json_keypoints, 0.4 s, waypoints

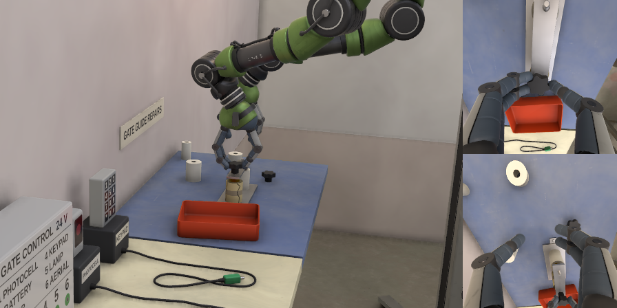R 494 -172 115, 0 0 -100, -100 7 0, 48, tips 0 -33 146, 12 32 147, -12 32 146. L 462 60 103, 0 1 -100, -100 1 0, 25, tips 0 22 143, 12 -20 145, -12 -21 145. Base. Camera 160 1812 633, 17 -95 -27, -98 -19 4
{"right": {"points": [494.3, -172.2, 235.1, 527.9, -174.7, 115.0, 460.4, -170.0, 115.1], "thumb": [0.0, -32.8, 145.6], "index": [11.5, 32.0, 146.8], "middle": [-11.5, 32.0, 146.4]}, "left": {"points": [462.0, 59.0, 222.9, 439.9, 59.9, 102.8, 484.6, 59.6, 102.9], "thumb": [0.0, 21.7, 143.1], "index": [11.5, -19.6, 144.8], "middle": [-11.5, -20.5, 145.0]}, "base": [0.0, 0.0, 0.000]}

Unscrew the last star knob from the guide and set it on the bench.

{"right": {"points": [494.0, -172.2, 235.2, 527.8, -174.8, 115.1, 460.0, -170.1, 115.2], "thumb": [0.0, -33.5, 145.6], "index": [11.5, 32.2, 146.9], "middle": [-11.5, 32.3, 147.1]}, "left": {"points": [464.0, 58.8, 224.3, 456.9, 46.1, 104.2, 471.5, 72.6, 104.3], "thumb": [0.0, -3.6, 131.7], "index": [11.5, -1.8, 137.9], "middle": [-11.5, -0.3, 137.1]}, "base": [0.1, 0.1, 0.000]}
